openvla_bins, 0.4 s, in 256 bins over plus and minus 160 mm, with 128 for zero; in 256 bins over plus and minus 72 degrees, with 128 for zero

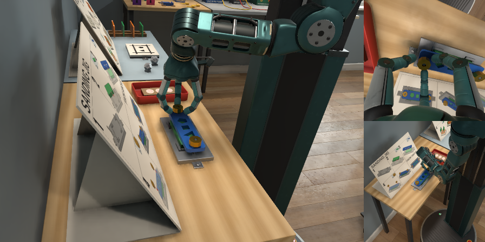R -10 -39 801, -8 86 51, 6 51 -86, 38, tips 0 -29 152, 23 13 151, -23 13 151. Base. Camera 432, 9 -86 -51

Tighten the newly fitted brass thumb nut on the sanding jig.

128 127 128 135 60 88 74 128 128 128 127 128 129 128 128 128 128 128 128
